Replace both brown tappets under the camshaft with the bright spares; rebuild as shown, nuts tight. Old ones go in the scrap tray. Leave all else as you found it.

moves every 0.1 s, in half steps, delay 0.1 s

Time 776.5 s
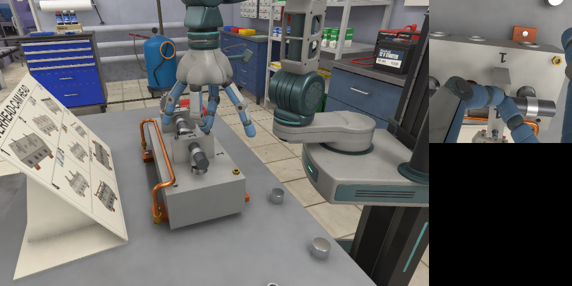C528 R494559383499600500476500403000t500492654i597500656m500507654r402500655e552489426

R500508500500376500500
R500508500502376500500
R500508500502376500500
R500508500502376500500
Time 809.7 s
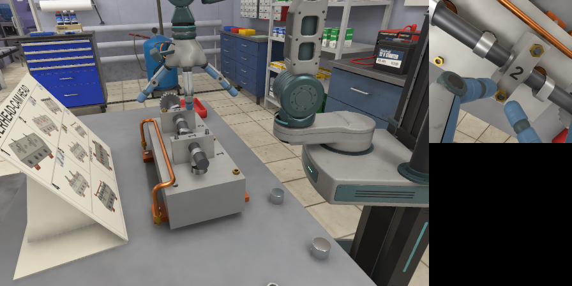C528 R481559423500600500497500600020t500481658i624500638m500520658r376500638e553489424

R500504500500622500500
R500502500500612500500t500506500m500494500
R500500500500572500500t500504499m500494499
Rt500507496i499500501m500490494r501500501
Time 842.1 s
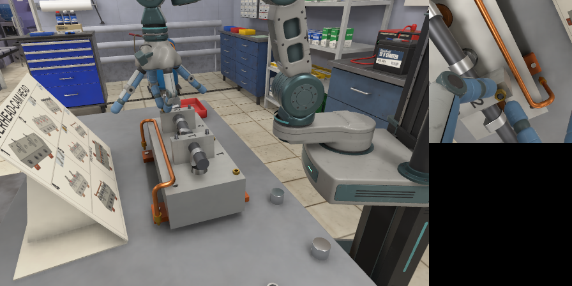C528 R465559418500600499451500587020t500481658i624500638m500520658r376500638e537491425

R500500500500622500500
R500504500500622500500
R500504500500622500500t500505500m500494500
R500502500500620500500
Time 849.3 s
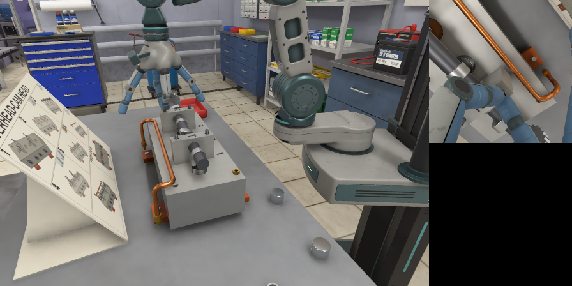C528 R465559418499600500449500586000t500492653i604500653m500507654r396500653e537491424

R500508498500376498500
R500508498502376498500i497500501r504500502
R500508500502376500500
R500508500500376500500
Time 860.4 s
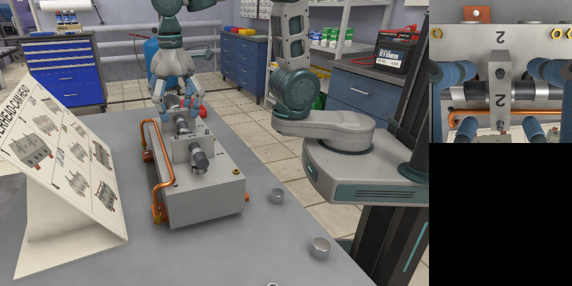C528 R473564421500600500455500411082t500451658i553500658m500553658r446500658e543490436

Rt500506500i494500500m500494500r506500500
Rt500506500i494500500m500494500r506500500
Rt500506500i494500500m500494500r506500500
Rt500506500i494500500m500494500r506500500
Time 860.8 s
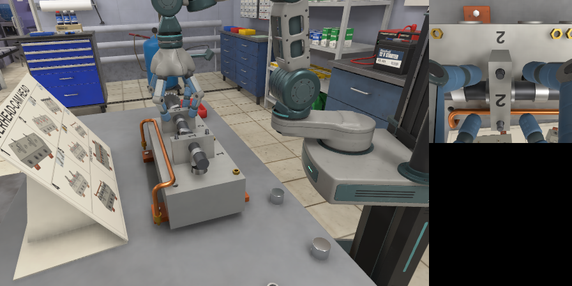C528 R473564421500600500455500411068t500459658i546500658m500546658r453500658e543490436

Rt500506499i494500499m500494499r506500499
Rt500506500i494500500m500494500r507500500
Rt500505500i494500500m500494500r506500500
Rt500505500i495500500m500495500r505500500
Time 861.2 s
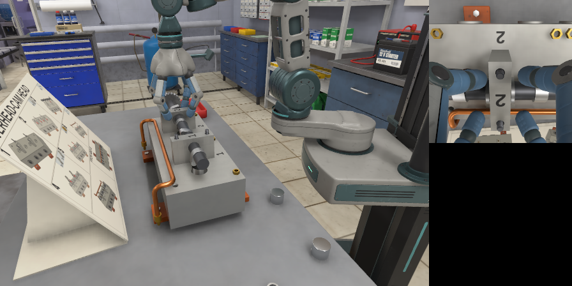C528 R473564421500600500455500411054t500466657i539500658m500539658r460500658e543490436

Rt500505500i494500500m500494500r506500500
Rt500505500i494500500m500494500r506500500
Rt500505500i495500500m500494500r506500500
Rt500501500i494500500m500494500r506500500
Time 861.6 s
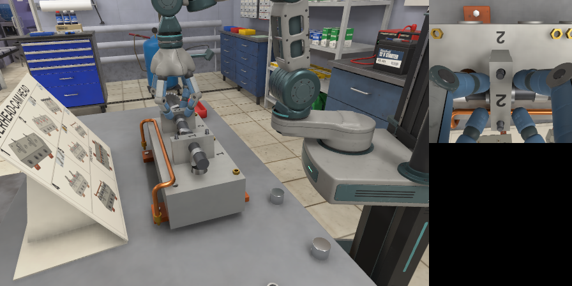C528 R473564421500600500455500411043t500471658i534500658m500533658r466500658e543490436

Rt500499500i494500500m500494500r506500500
Ri494500500m500499500r506500500
Rt500502499i498500499m500498499r501500499
Rt500515494i480500491m500480491r520500491
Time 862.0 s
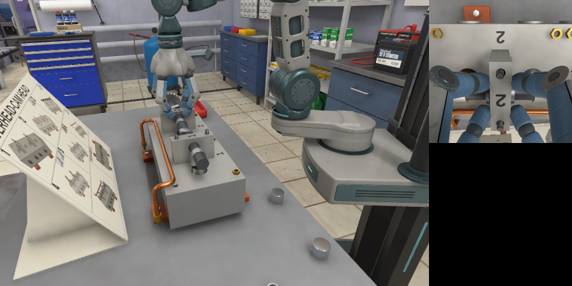C528 R473564421500600500455500411039t500471658i529500658m500529658r472500658e543490436

Rt500527486i463500477m500462477r537500477
Rt500534478i452500464m500452464r547500464
Rt500532480i454500465m500454465r546500466
Rr545500467
Rr544500467
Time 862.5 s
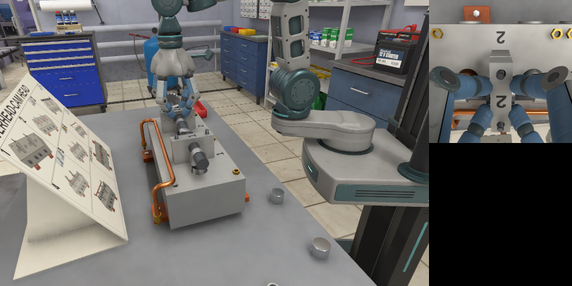C528 R473564421500600500455500411031t500476656i526500657m500526657r475500656e543490436

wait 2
R500476500
R500454500
R500442504
R499444510
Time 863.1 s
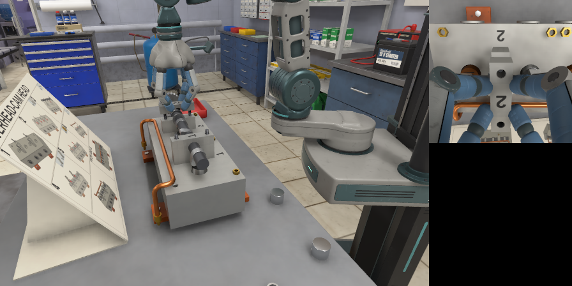C528 R473558421500600500455500411031t500476656i526500657m500526657r475500656e543490436

R491462523
R488482535
R483496549
R478500563
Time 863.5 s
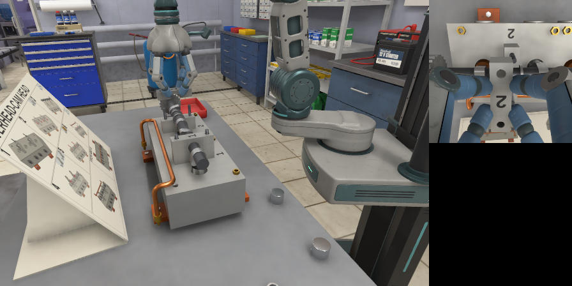C528 R471551426500600500455500411031t500476656i526500657m500526657r475500656e542490437

R471504582
R466506596
R464506604
R464506606
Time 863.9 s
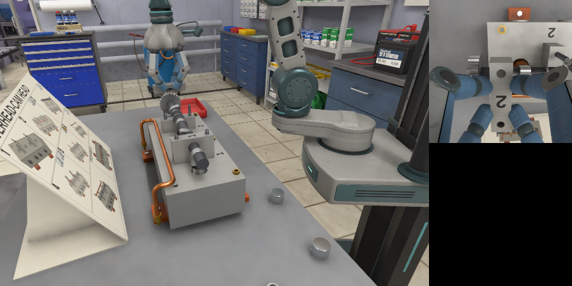C528 R464552444500600500455500411031t500476656i526500657m500526657r475500656e537492442

R466506602
R467512592
R474532570
R483556545
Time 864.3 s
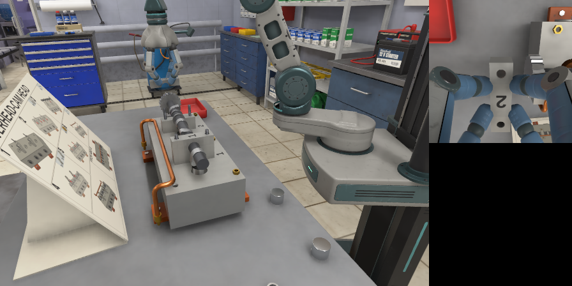C528 R457554465501600500455500411031t500476656i526500657m500526657r475500656e528496451

R491582523
R498600506
R500610498
R502610498t500530482i454500465m501454465
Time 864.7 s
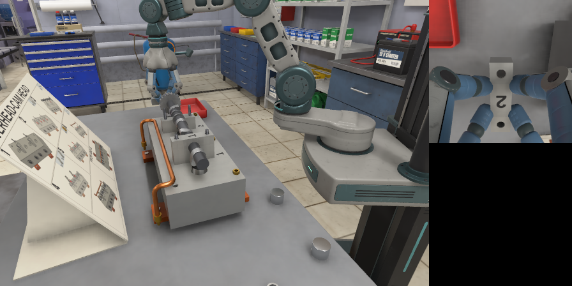C528 R455573469500600500455500411031t500476656i526500657m500526657r475500656e525498455

R502602498
R502590498
R500568498
R500546498
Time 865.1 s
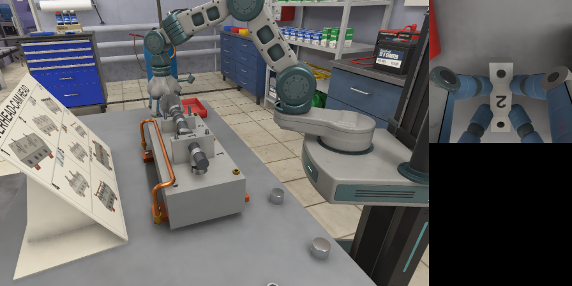C528 R456594469501600500455500411031t500476656i526500657m500526657r475500656e521501456

R502522498
hold
hold
R500500500
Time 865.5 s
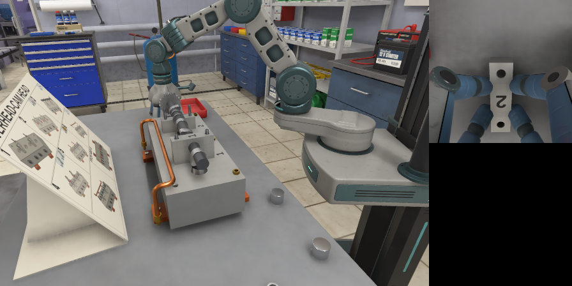C528 R456598469500600500455500411031t500476656i526500657m500526657r475500656e520502456

hold
Rt500516493i473500486m501474486r525500487
Rt500501500i501500500m500501500r499500500
Rt500498500i502500500m500502500r498500500
Rt500496500i504500500m500504500r496500500
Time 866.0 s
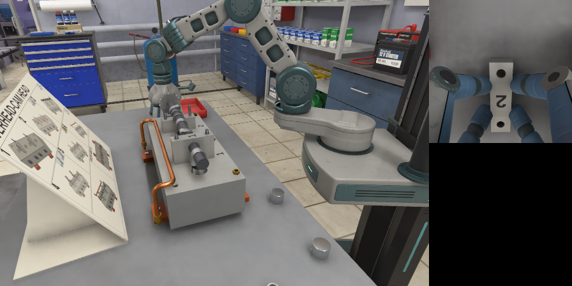C528 R456598469500600500455500411034t500474657i528500657m500527657r473500657e520502456

Rt500491500i508500500m500508500r491500500
Rt500489500i509500500m500510500r490500500
hold
Rt500497500i503500500m500503500
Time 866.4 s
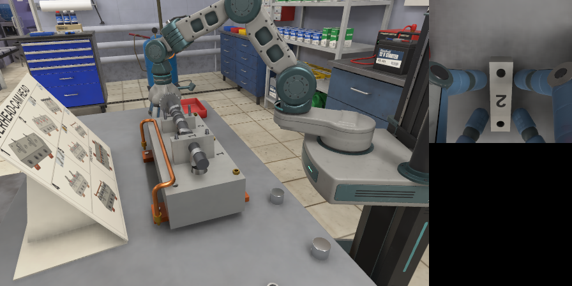C528 R456598469500600500455500411053t500464657i536500657m500536657r465500657e520502456

Rt500500501r499500501
hold
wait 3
R500468500
R500436500
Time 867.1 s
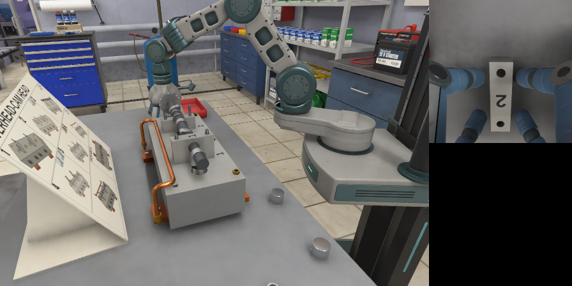C528 R456597469500600500455500411056t500463657i538500657m500538657r462500658e520502456

R500408500
R500394500
R502386496
R505388488
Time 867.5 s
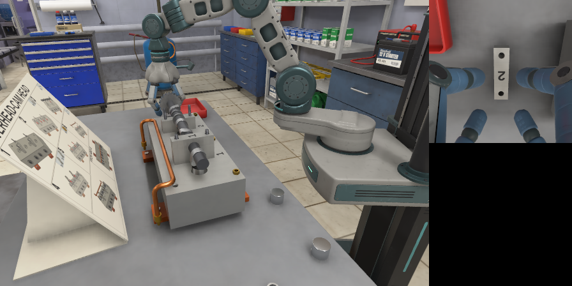C528 R455580469500600500455500411056t500463657i538500657m500538657r462500658e525498455

R512400465
R519418441
R525448416
R530478404
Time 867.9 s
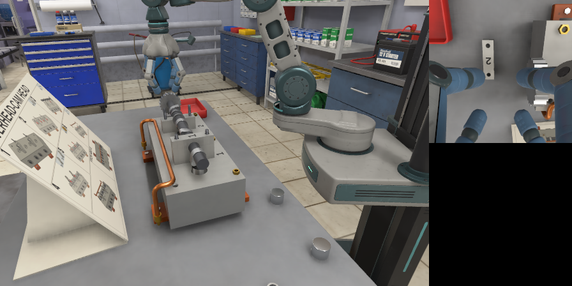C528 R459558460499600500455500411056t500463657i538500657m500538657r462500658e530495451

R536496396
R538498392
R538498390
R538500390
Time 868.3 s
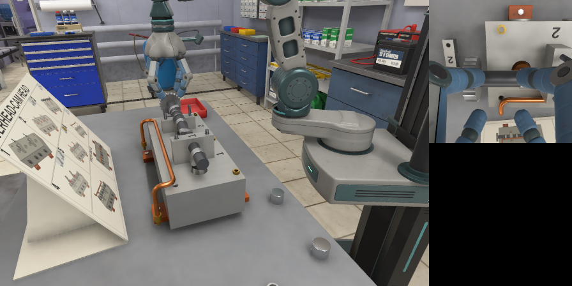C528 R466556438499600500455500411056t500463657i538500657m500538657r462500658e538491442

R538500390
R536498390
R536498390
R538500390
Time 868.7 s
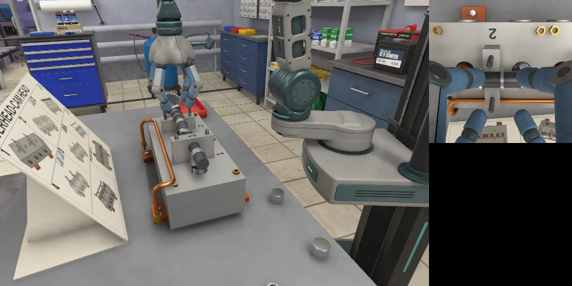C528 R474556415500600500455500411056t500463657i538500657m500538657r462500658e544490434

R538500392e506500472
R534498398
R529498414
R524502428
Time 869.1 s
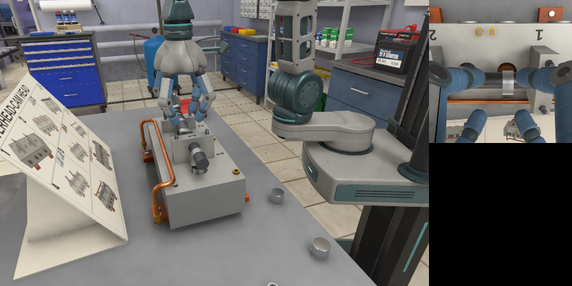C528 R482556393500600501454500411056t500463657i538500657m500538657r462500658e546490427

R519512443
R513524455
R508534473
R505538490t500505500i495500500m500496500r506500500
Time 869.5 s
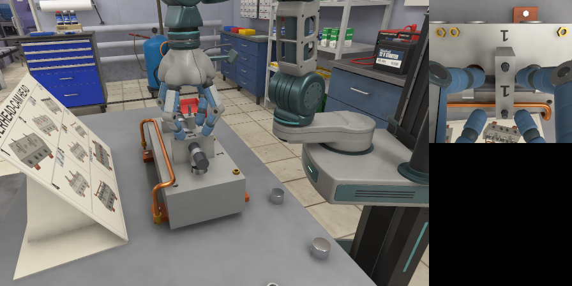C528 R485560381500600500455500411056t500463657i538500657m500538657r462500658e545490421

R502524500
Rt500505500m500496500r506500500
R500500500t500505500i495500500m500496500r506500500
Rt500505500i495500500m500496500r506500500
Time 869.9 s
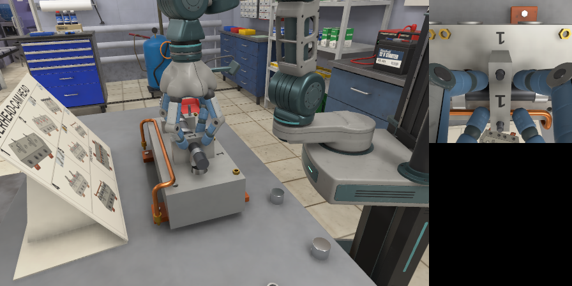C528 R486564380500600500455500411046t500468658i533500657m500534657r468500658e545490421

Rt500505500i495500500m500496500r506500500
Rt500505500i495500500m500496500r506500499
Rt500500499i501500500m500496500r500500499
Rt500506497i490500496m500492497r511500495
Rt500519490i471500485m500473486r530500484
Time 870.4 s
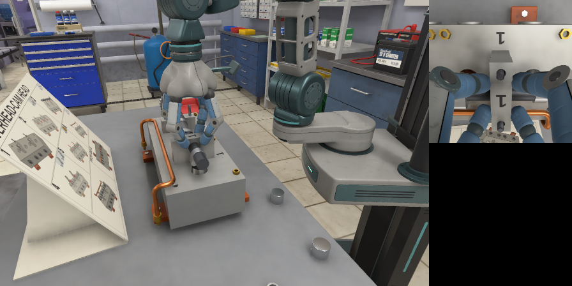C528 R486564380500600500455500411038t500472658i530500658m500530657r472500658e545490421

Rt500531483i456500471m500458472r545500470
Rt500532480i453500465m500455467r548500464
Rt500528484i458500471m500459473r543500470
Rt500523488i464500478m500466479r537500477
Rt500521490i466500480m500468481r534500479
hold
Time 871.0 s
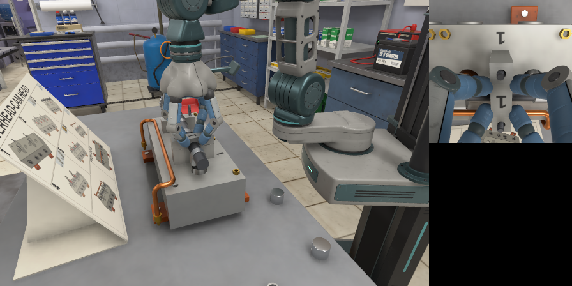C528 R486564381500600500455500411032t500476656i526500656m500527656r476500657e545490421

Rt500522489
Rt500525486i461500475m500463476r539500474
R500486500t500529482i456500468m500457470r544500467
R500462500t500525486i461500475m500463476r539500474
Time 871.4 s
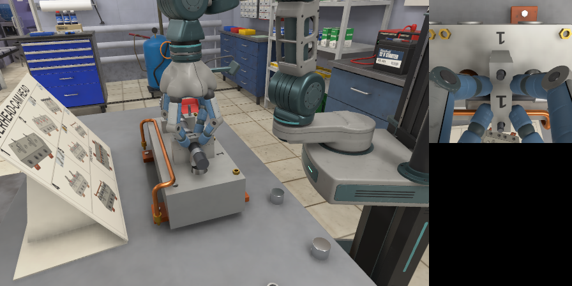C528 R486564381500600500455500411032t500476656i526500656m500527656r476500657e545490421

R502444496t500521489i466500479m500467481r534500479
R504440492
R507452480t500524487i461500475m500463476r539500474
R510476465t500527485i457500471m500459472r543500470
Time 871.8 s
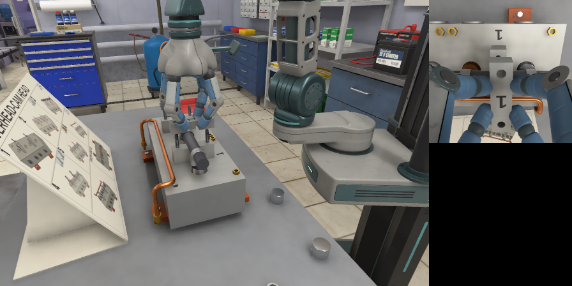C528 R486553379500600500455500411032t500476656i527500656m500527656r476500657e546490421

R513494449t500530482i454500466m500456468r546500465
R520502431
R527504410
R532504394m500456467
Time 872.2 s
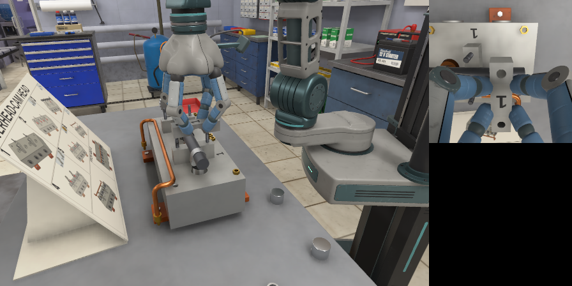C528 R489551369500600500455500411031t500476656i526500656m500526656r476500657e545490415

R533506388
R533506388
R530516398
R525532416
